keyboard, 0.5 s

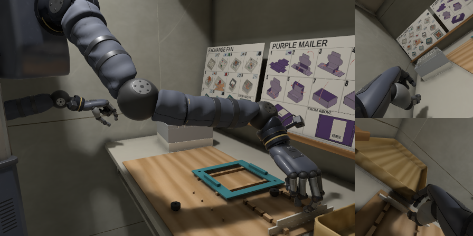R 275 331 563, 5 99 -11, 41 -12 -91, 15, tips 15 31 125, 23 62 125, 6 62 125, -10 40 66, -22 39 59. L -288 259 1144, 46 85 26, -74 53 -42, 12, tips 15 -28 124, 15 -66 125, 6 -44 74, -10 -40 66, -21 -40 59. Base. Camera 1189, -1 22 98, 100 3 0

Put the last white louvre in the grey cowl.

R> a1 f20 x15 thumb 0 11 0 index 0 -10 0 middle 0 -10 0 L> x1
